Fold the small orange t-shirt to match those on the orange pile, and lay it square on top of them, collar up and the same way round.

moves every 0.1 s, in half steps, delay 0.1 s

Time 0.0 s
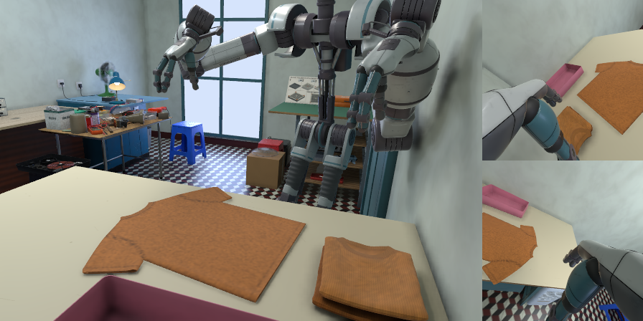C518 R443527533500600500435500424119t521486652i530630654m506630655e433514658 L564531420500600500565500576119t521513652i530370654m506370654e619557504

hold
B503499501
B512498504
B525497509
B538495513
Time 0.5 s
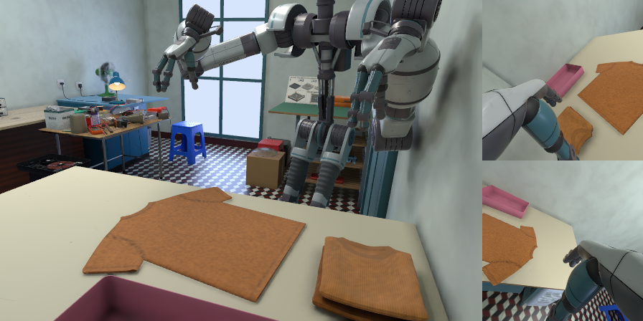C518 R442526531499600500436499424119t521486652i530630654m506630655e432514656 L565530419500600500565500576119t521513652i530370654m506370654e618558503

B550493517
B559492520
B564492523
B567492524
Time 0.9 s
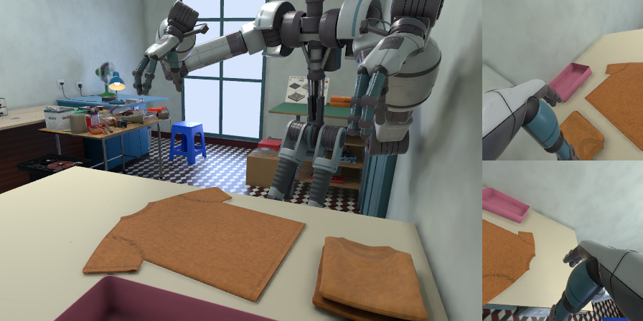C518 R431527509500600500439500420119t521486652i530630654m506630655e417514637 L559531403500600500561500579119t521514652i530370654m506370654e609558492

B568492524
B566492523
B561492521
B554493519
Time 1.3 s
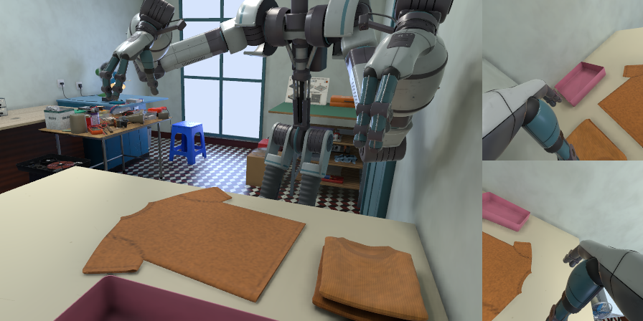C518 R419527479500600500445500417119t521486652i530630654m506630655e396514606 L553531382500600500556500583119t521514652i530370654m506370654e598557475

B545494515
B534495512
B521497507
hold
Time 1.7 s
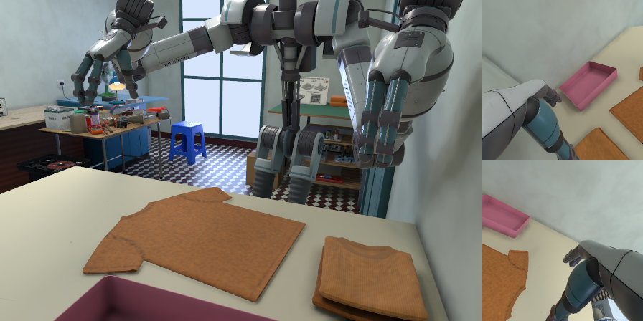C518 R412528460500600501448500414119t521486652i530630654m506630655e383514584 L550531368500600501552499585119t521514652i530370654m506370654e591557462

hold
hold
hold
hold
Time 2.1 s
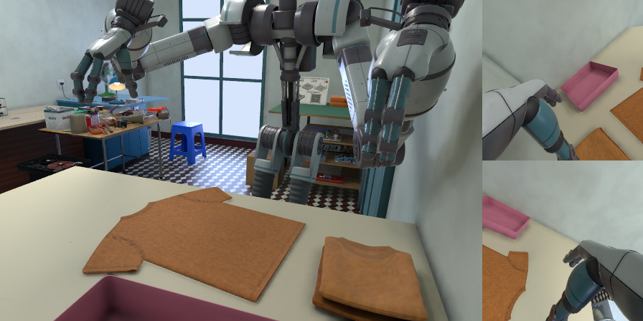C518 R412527461500600500449500414119t521486652i530630654m506630655e382514582 L551530369500600500552500585119t521514652i530370654m506370654e590557461

hold
hold
hold
hold
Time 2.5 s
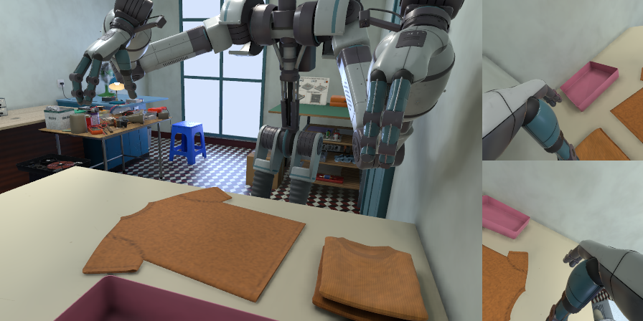C518 R412527460500600500449500414119t521486652i530630654m506630655e382514582 L550531368500600501552499585119t521514652i530370654m506370654e590558461

hold
hold
hold
R503502497500500497500
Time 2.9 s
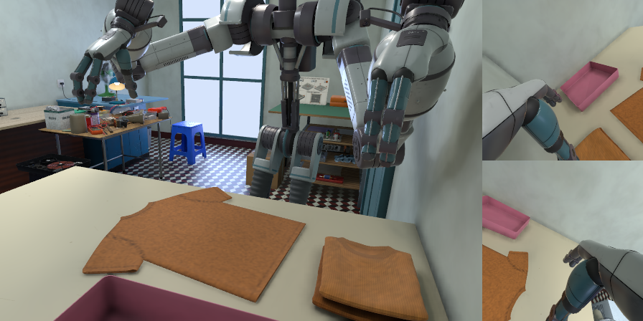C518 R412527460500600500449500414119t521486652i530630654m506630655e382514582 L551531369500600500552500585119t521514652i530370654m506370654e590557461

R511504498499498496500
R519510497499498493500e500500503
R526516496498498489500e498498504
R532518493498498486500e498500504
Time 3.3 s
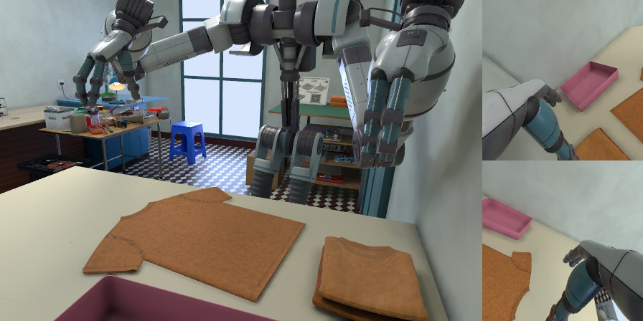C518 R415529459504600500449502414119t521486652i530630654m506630655e382514582 L551531369500600500552500585119t521514652i530370654m506370654e590557461

R539522492497496481500e501504504
R549524492497496479500e501504504
R556526493496496474500e501502507 L500498500
R563530495498498470500e501504507
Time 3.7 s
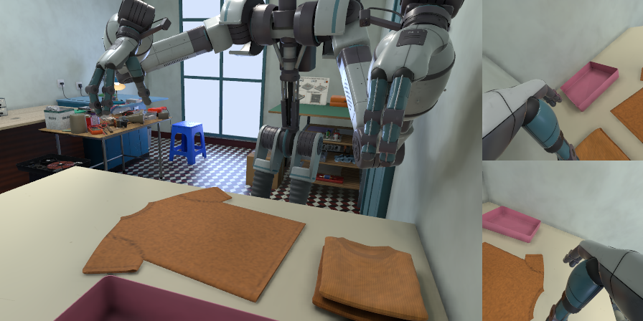C518 R424533458517599498452506412119t521486652i530630654m506630655e382514582 L550530369500600500552500585119t521514652i530370654m506370654e590557461

R568528496498498464500e500504508
R574528496498500462500e500504508
R581528498500500457500e501506510
R586524501500502452500e501506510
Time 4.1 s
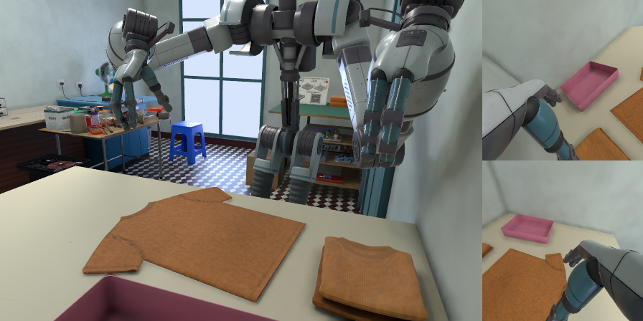C518 R439539457540592497456517412119t521486652i530630654m506630655e382515584 L550531369500600501552499585119t521514652i530370654m506370654e590557461

R589520504502504448500e501506513
R589518507505508445500e501508513
R589510507506512441500e501508513
R587506508511514437500e502508514
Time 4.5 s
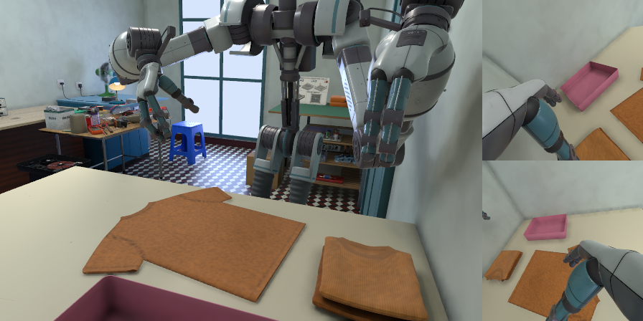C518 R459541457569572497461533414119t521486652i530630654m506630655e382516585 L550530369500600500552500585119t521514652i530370654m506370654e590557461

R583502509512516433500e502508514
R575492506515520430500e502506514
R565494504521524428500e502508514
R554490500524528425500e502508514
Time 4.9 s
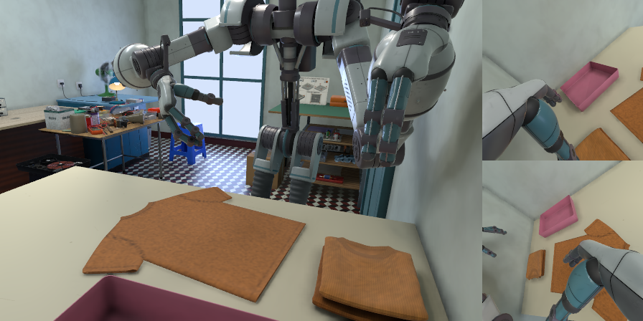C518 R476540459594534492473558423119t521486652i530630654m506630655e382517588 L551531369500600500552499585119t521514652i530370654m506370654e590557461

R540490494529532424500e503508516
R528494489534536421500e503510516
R511494482539540420500e503508513
R497500476540544419500e502508511
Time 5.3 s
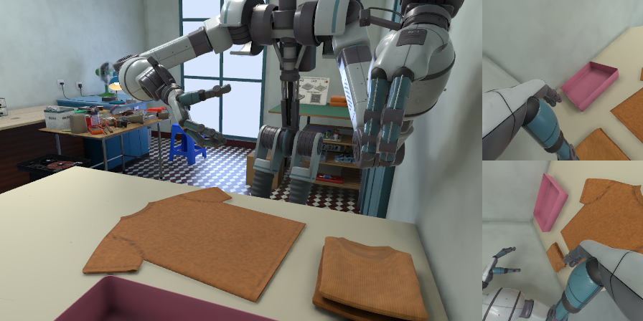C518 R484536456595485471495581442119t521486652i530630654m506630655e383519590 L551530369500600500552500585119t521514652i530370654m506370654e590557461

R485504471545546418500e501508507
R474510467547548415500e501508501
R468514464550548412500e503506495
R465514464550546412500
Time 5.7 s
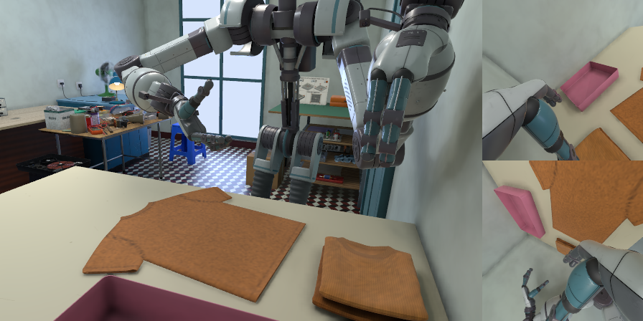C518 R479535448559453435532588466119t521486652i530630654m506630655e383521592 L550531369500600500552499585119t521514652i530370654m506370654e590558461

R469514466547542415500
R475520472546538416500e501500475
R479518476543536419500e499494469
R484516479542536420500e500492467
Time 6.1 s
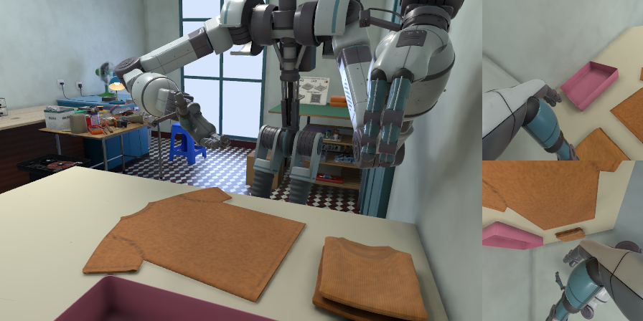C518 R471539440508460409573565478119t521486652i530630654m506630655e385523589 L551531369500600500552499585119t521514652i530370654m506370654e590558461

R490522485540534422500e505498466
R495526491537534421500e505498466
R499530496534534421500e505498466
R503532500534534421500e505498466
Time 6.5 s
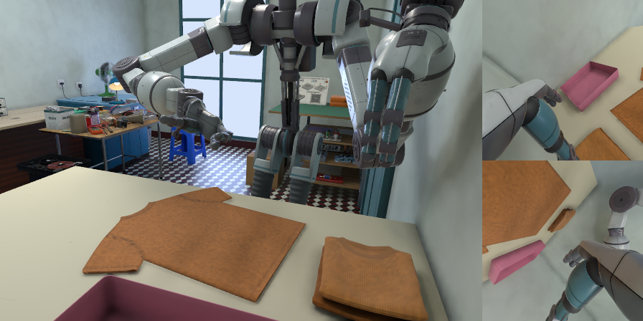C518 R467545437471493405592524470119t521486652i530630654m506630655e385522582 L551531369500600501552499585119t521514652i530370654m506370654e590558461

R504538507534536424500e506496468
R509542513534536427500e505498466
R512536516531538430500e505496466
R514542522530538431500e506496468
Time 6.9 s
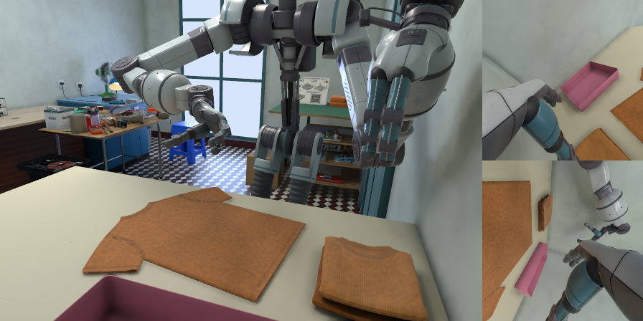C518 R467554439455535418584486448119t521486652i530630654m506630654e386522576 L550530369500600500552500585119t521514652i530370654m506370654e590557461

R517538525529540434500e506496468
R518538529528542438500e506494468
R519540534526544442500e508496466
R518534535524544446500e507494469
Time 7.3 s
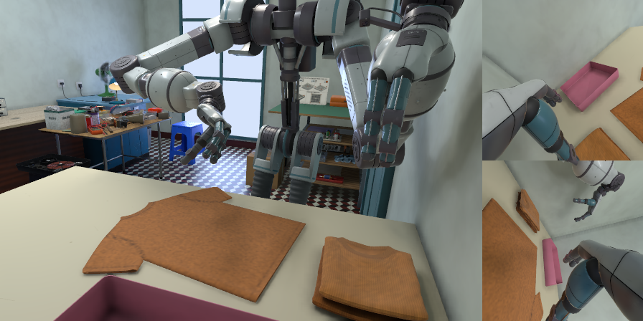C518 R471565446459570441553466423119t521486652i530630654m506630655e388521569 L550531369500600500552499585119t521514652i530370654m506370654e590557461

R518532538524544449500e507494469
R519530539523546453500e507494469
R517528541521546457500e507494469
R512524540518546463500e507492472
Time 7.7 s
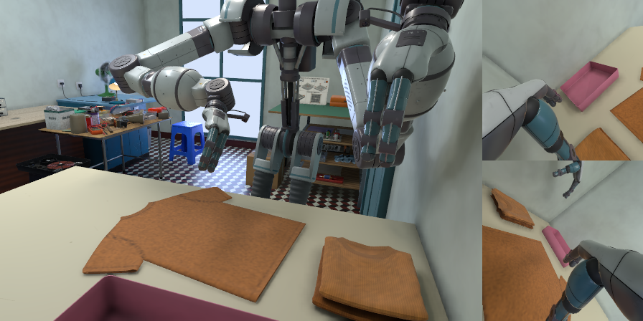C518 R475572455473590465513468406119t521486652i530630654m506630654e389520563 L550531369500600500552499585119t521514652i530370654m506370654e590557461

R512524543516544467500e507494472
R510518542516544473500e509494471
R507516542516544475500e509492471
R506512540513542478500e507492472
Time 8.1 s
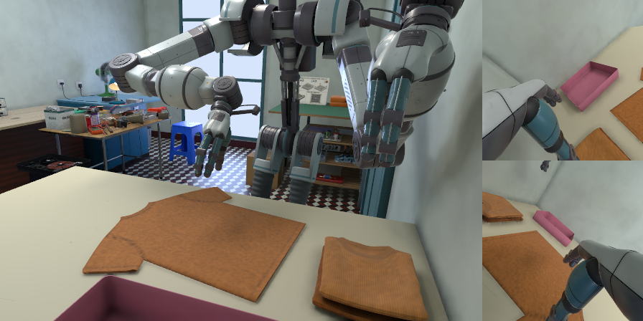C518 R478577464487598482477480405119t521486652i530630654m506630654e390519558 L550531369500600500552499585119t521514652i530370654m506370654e590558461

R505512539512540481500e507494475
R502510538511538485500e509494474
R499506535509538489500e510492475
R499506535509536492500e510494478
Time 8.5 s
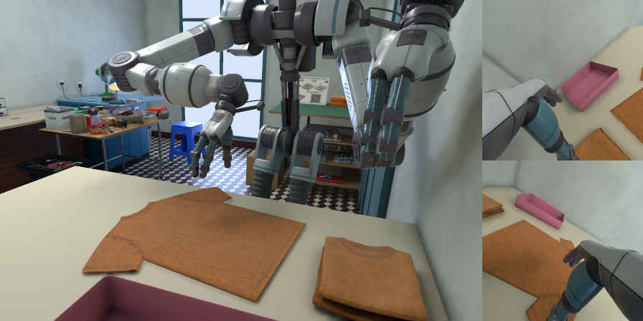C518 R479579473497600492449492414119t521486652i530630654m506630654e392518554 L550530369500600500552500585119t521514652i530370654m506370654e590558461

R498504534507532493500e508494479
R497502532507530496500e507492481
R496502528506528498500e507496481
R496498525504524499500e505494482
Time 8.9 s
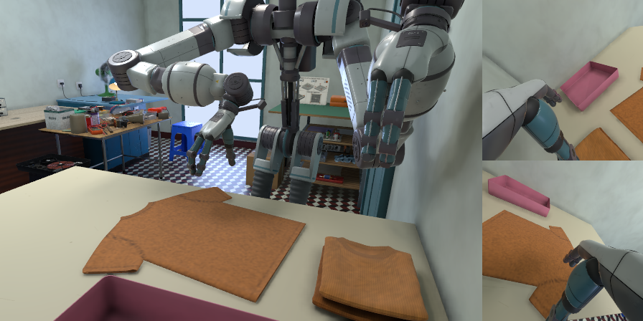C518 R478580480500600497430498428119t521486652i530630654m506630654e393517550 L551531369500600501552499585119t521514652i530370654m506370654e590558461

R497500524504522499500e505496485
R496498522503520500500e504496486
R495496518501518501500e505494488
R495498515501514501500e505498490
